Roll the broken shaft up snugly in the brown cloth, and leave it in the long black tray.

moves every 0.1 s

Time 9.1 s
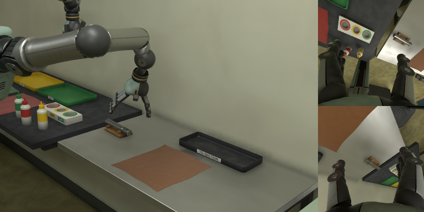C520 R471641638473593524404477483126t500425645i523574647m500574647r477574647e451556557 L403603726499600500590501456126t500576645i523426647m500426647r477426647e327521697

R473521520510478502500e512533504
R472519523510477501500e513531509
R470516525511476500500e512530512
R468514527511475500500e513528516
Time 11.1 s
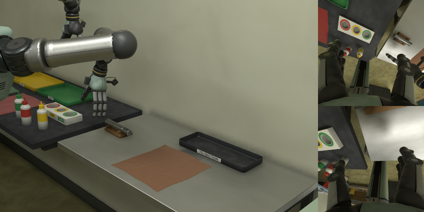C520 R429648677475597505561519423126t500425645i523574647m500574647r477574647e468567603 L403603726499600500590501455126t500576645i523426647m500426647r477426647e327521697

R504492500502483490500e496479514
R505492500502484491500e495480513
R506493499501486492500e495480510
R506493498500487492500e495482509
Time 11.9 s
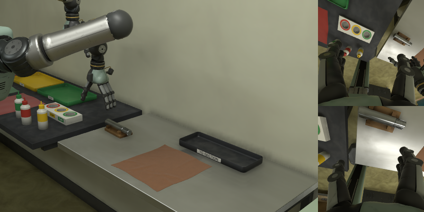C520 R436643676497600501587503451126t500425645i523574647m500574647r477574647e464551609 L403603726499600500590501455126t500576645i523426647m500426647r477426647e327521697

R503495499499495497500e497492505
R502496499500497497500e498494502
Re499497501
R500498499
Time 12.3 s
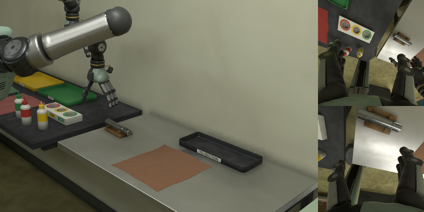C520 R437642675500600500589500455126t500425645i523574647m500574647r477574647e463549610 L403603726499600500590501456126t500576645i523426647m500426647r477426647e327521697

hold
hold
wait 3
R497498499
hold
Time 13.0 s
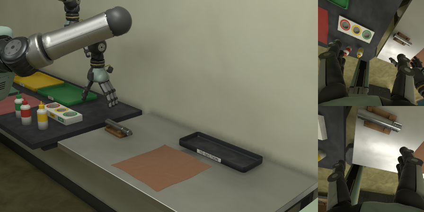C520 R437642675500600500589500455126t500425645i523574647m500574647r477574647e463549610 L403603726499600500590501456126t500576645i523426647m500426647r477426647e327521697

hold
R498499499
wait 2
B500497499
B499492497
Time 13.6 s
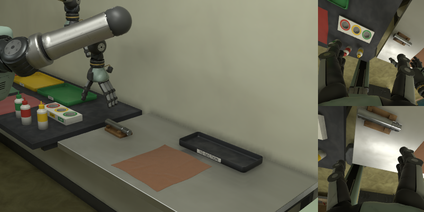C520 R437641675500600500589500454126t500425645i523574647m500574647r477574647e463549609 L403603726499600500590501455126t500576645i523426647m500426647r477426647e328521697

B499486494
B498479492
B498472489
B497466487
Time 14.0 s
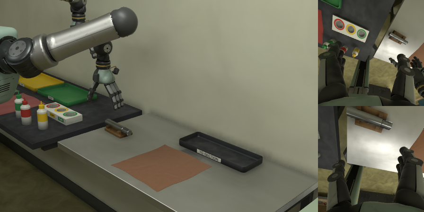C520 R445641668500600500588500452126t500425645i523574647m500574647r477574647e471549601 L413603720499600500588500453126t500576645i523426647m500426647r477426647e337521692

B496460484
B496455483
B496451481
B495447479
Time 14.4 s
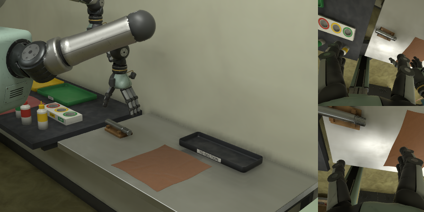C520 R464641651500600500585500448126t500425645i523574647m500574647r477574647e486549583 L435602704499600500586500449126t500576645i523426647m500426647r477426647e357521681

B494444478
B494441476
B494439476
B494437475
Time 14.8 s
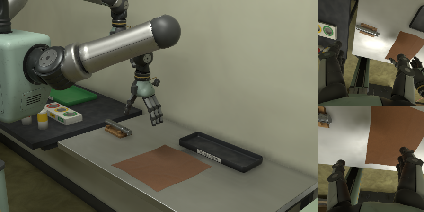C520 R488642627500600500581500442126t500425645i523574647m500574647r477574647e505549558 L462603682499600500582501443126t500576645i523426647m500426647r477426647e383521665

B494437475
B494437475
B494437476
B494440476
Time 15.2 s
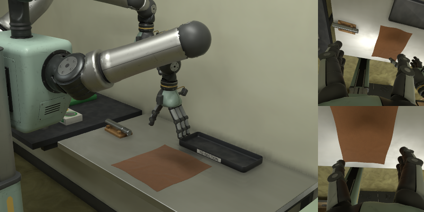C520 R509642603500600500577500437126t500425645i523574647m500574647r477574647e523549529 L487603660499600500578501438126t500576645i523426647m500426647r477426647e410521645

B494443477
B495444478
B495449480
B495453481
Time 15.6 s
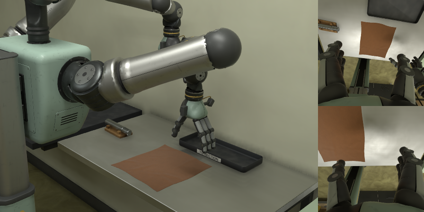C520 R531642573500600500572500431126t500425645i523574647m500574647r477574647e537549503 L513602631499600500573501432126t500576645i523426647m500426647r477426647e432521626

B496458484
B497464486
B497469487
B498475490
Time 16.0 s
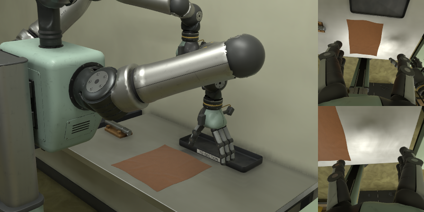C520 R542642555500600500569500428126t500425645i523574647m500574647r477574647e546549485 L527602614499600500570501429126t500576645i523426647m500426647r477426647e446521612

B499481493
B499488495
B499495497
hold
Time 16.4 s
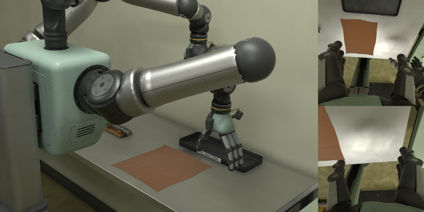C520 R547642548500600500568500427126t500425645i523574647m500574647r477574647e549549478 L532603607499600500569501427126t500576645i523426647m500426647r477426647e451521607

hold
hold
hold
hold
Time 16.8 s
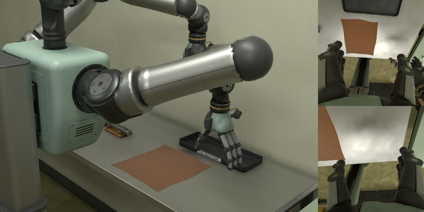C520 R546641549500600500568500427126t500425645i523574647m500574647r477574647e548549478 L532602608499600500569500427126t500576645i523426647m500426647r477426647e451521607

hold
hold
hold
L492503506500497500500t500497500i500503500m500503500r500503500
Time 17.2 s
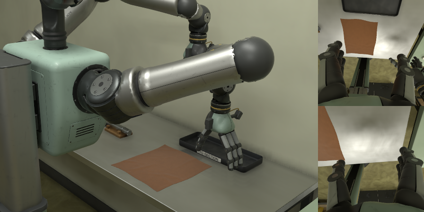C520 R546642548500600500568500427126t500425645i523574647m500574647r477574647e548549478 L532603608499600500569501427126t500576645i523426647m500426647r477426647e451521607

L487507512500494500500t500494500i500506500m500506500r500506500
L480512519500490500500t500491500i500509500m500509500r500509500
L473515526500486500500t500490500i500510500m500510500r500510500
L469518531500484499500t500490500i500511500m500511500r500511500
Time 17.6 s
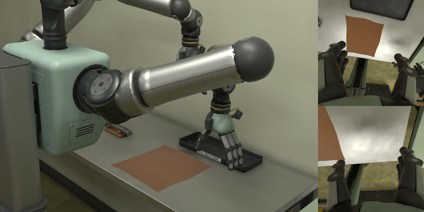C520 R546642548500600500568500427126t500425645i523574647m500574647r477574647e548549478 L525608616499600500579501438113t500567645i523436647m500436647r477436647e446520617

L467520533500482499500t500492500i500511500m500511500r500511500
L466520533500482500500t500494500i500511500m500511500r500511500
L467519532500483500500t500494500i500511500m500511500r500511500
L468519532500483500500t500493500i500511500m500511500r500511500
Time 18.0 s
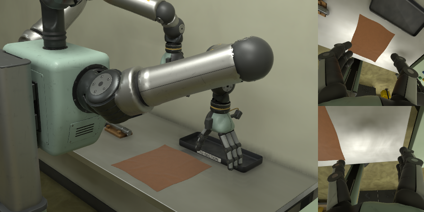C520 R546641549500600500568500427126t500425645i523574647m500574647r477574647e548549478 L512615628500600500591500458094t500559646i523447647m500447647r477447647e436522634

L467520533500482500500t500492500i500511500m500511500r500511500
L467520532500482500500t500491499i500511500m500511500r500511500
L467520533500482500500t500491499i500510500m500510500r500510500
L467520533500483500500t500490500i500505500m500505500r500505500e477518528
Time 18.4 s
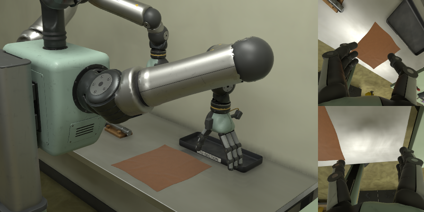C520 R546642549500600500568500427126t500425645i523574647m500574647r477574647e548549478 L499624642500600500599500484073t500551645i523460647m500460647r477460647e425527647

L467520533500483501500t500490500i500504500m500504500r500504500e476522529
L468520532500483500500t500490500e475525528
L467520533500482500500t500499500i500501500m500501500r500501500e473524525
L467520532500482500500t500494499i500505499m500505499r500505499
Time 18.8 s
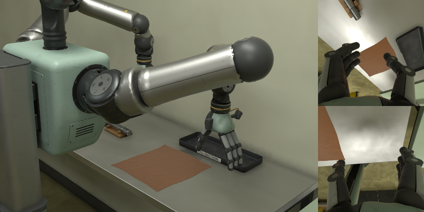C520 R546642549500600500568500427126t500425645i523574647m500574647r477574647e548549477 L485634657500600499600500510058t500541645i523465647m500465647r477465647e412537660

L468519532501483500500t500499500i500501500m500501500r500501500
L468520532501483500500t500495500
L468520532500483500500t500493500i500502500m500502500r500502500e475523515
L467520532500482500500t500499500i500499500m500499500r500499500e474525514
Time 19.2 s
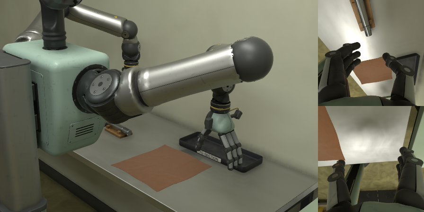C520 R546641549500600500568500427126t500425645i523574647m500574647r477574647e548549477 L470644673500600499592500538052t500537645i523467647m500467647r477467647e400545667

L467520533500482500500t500499500
L468519532501483500500
L470518529501484500500
L477513521500488500500
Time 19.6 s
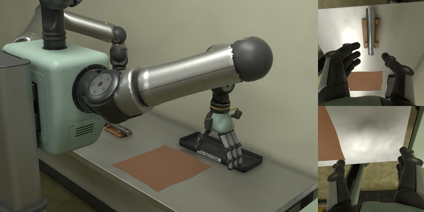C520 R546641549500600500568500427126t500425645i523574647m500574647r477574647e548549477 L457653687500600500579500561052t500536645i523466647m500466647r477466647e389553670

L486508513500492500500
L494503506
hold
hold
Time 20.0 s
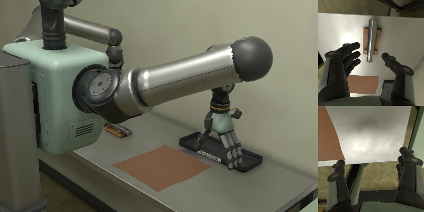C520 R546641549500600500568500427126t500425645i523574647m500574647r477574647e548549478 L453655691500600500575500567052t500536645i523466647m500466647r477466647e387555671

L499499499
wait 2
L499499499
L499499498
hold
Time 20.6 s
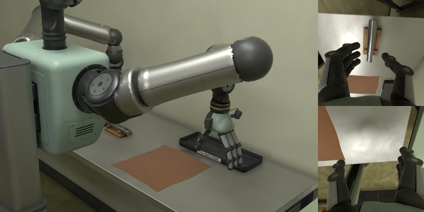C520 R546641549500600500568500427126t500425645i523574647m500574647r477574647e548549478 L453655691500600500575500566052t500536645i523466647m500466647r477466647e386555671

hold
hold
L499505499
L500512500
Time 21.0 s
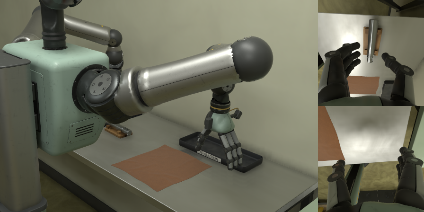C520 R546641549500600500568500427126t500425645i523574647m500574647r477574647e548549478 L453657690500600500575500566052t500536645i523466647m500466647r477466647e386556671

L501524500e507518505
L502533500e507527507
L501534500e506528506
L501528500
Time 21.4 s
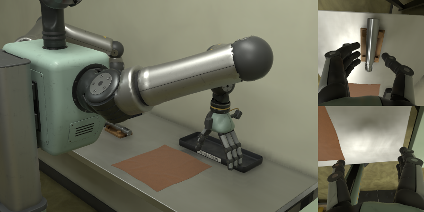C520 R546642549500600500568500427126t500425645i523574647m500574647r477574647e548549478 L454670691500600499575500566052t500536645i523466647m500466647r477466647e389565673

L500522500501501500500
L500517499
L499514499
L499511499
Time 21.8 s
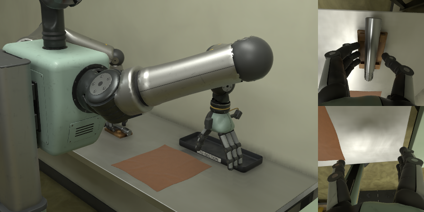C520 R546641549500600500568500427126t500425645i523574647m500574647r477574647e548549478 L454678691500600500575500566052t500536645i523466647m500466647r477466647e391570674

L499505499
L499501499
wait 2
Lt500496500i500504500m500504500r500503500
Lt500495500i500505500m500505500r500505500
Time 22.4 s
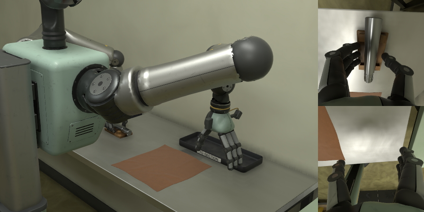C520 R546641549500600500568500427126t500425645i523574647m500574647r477574647e548549478 L454678691500600500575500566051t500535645i523467647m500467647r477466647e391570674

L500499500t500495500i500505500m500505500
Lt500495500i500505500m500505500r500505500
Lt500495500i500505500m500505500r500505500
L499499499t500495500i500505500m500505500r500505500
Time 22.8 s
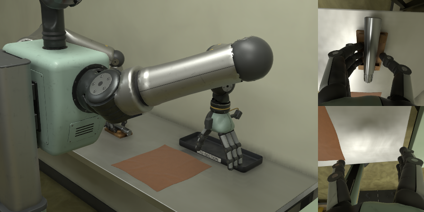C520 R546641549500600500568500427126t500425645i523574647m500574647r477574647e548549478 L454678691500600500575500566038t500529645i523474647m500473647r477473647e391570674

Lt500495500i500505500m500505500r500505500
Lt500495500i500505500m500505500r500505500
Lt500495500i500505500m500505500r500505500
Lt500495500i500505500m500505500r500505500
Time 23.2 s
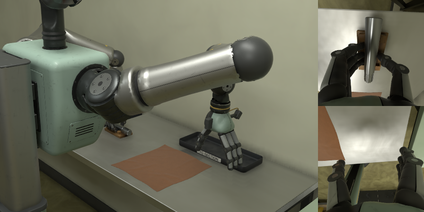C520 R546641549500600500568500427126t500425645i523574647m500574647r477574647e548549478 L454678691500600500575500566028t500524645i523478647m500478647r477478647e391570674

Lt500495500i500500499m500500499r500505500
Lt500499500i500501500m500501500r500501500
Lt500489496i500506498m500506498r500505498
Lt500480491i500512496m500512496r500511496
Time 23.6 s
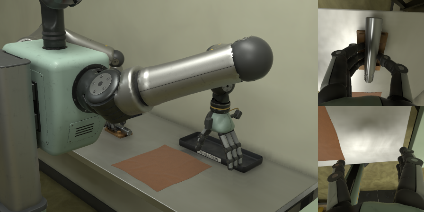C520 R546641549500600500568500427126t500425645i523574647m500574647r477574647e548549478 L454678691500600500575500566025t500522645i523479647m500479647r477479647e391570674

Lt500473487i500516495m500516495r500515495
hold
Lr500515495
Li500515495
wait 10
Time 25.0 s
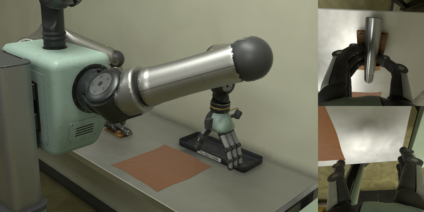C520 R546641549500600500568500427126t500425645i523574647m500574647r477574647e548549478 L454679691500600500575500566023t500520644i523480646m500480646r477480646e391570674

L499494499
L499487499
L500475500500500499500
L501465497
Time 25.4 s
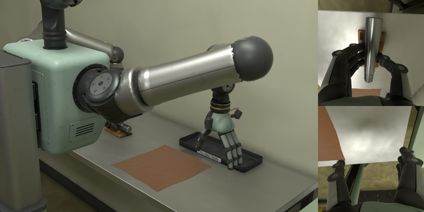C520 R546642549500600500568500427126t500425645i523574647m500574647r477574647e548549477 L454675691500600500575500566023t500520644i523480646m500480647r477480647e390569674

L505461485
L511466471
R500500498 L516481460500499500500e513490498
L518494454e519496499
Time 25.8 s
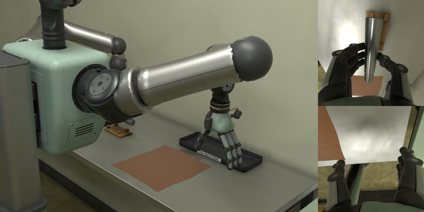C520 R546641549500600500568500427126t500425645i523574647m500574647r477574647e548549477 L458663680501600500575499566023t500521644i523480646m500480647r477480647e390563673

L519499452e523498499
L520500451e527499498
L518500452499499500500e529500497
L518499450e530499496
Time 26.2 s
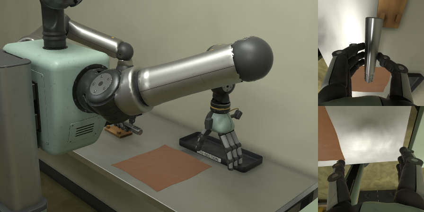C520 R546642549500600500568500427126t500425645i523574647m500574647r477574647e548549477 L467664657500600500574500567023t500520644i523480646m500480647r477480647e400563672

L518499451e532501495
L519499451500499500500e536502493
L519500451e539500490
L519499452e539502488
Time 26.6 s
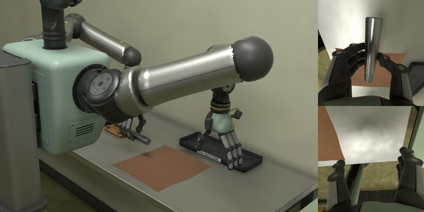C520 R546642549500600500568500427126t500425645i523574647m500574647r477574647e548549477 L476665636500600501573500568023t500520644i523480646m500480647r477480647e415563669

L518499451e539503486
L518500451499499499500e539503483
L518502452e540505480
L517505454e539508479
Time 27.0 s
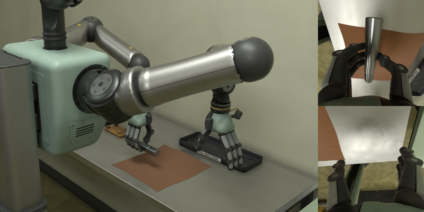C520 R546642548500600500568500427126t500425645i523574647m500574647r477574647e548549477 L484667615500600500573500568023t500520644i523480646m500480647r477480647e433565662

L516511457e537511478
L514517462e533515478
L509515473500499500500e523514484
L505508483e515509488
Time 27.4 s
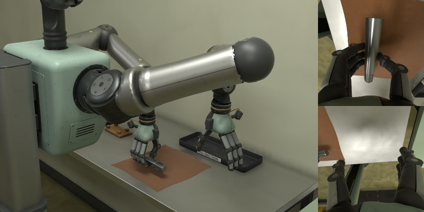C520 R546642548500600500568500427126t500425645i523574647m500574647r477574647e548549477 L490674601500600500572500569023t500520644i523480646m500480647r477480647e447571652

L501502492e507503494
Le501501499
hold
L499496501
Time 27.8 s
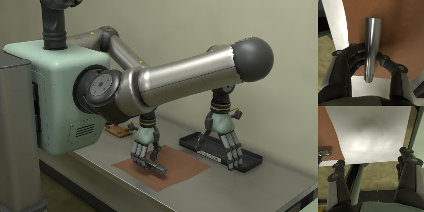C520 R546642549500600500568500427126t500425645i523574647m500574647r477574647e548549478 L490675600500600500572500569023t500520644i523480646m500480647r477480647e449572651

hold
hold
L499501500500501499500
L499506500500503499500
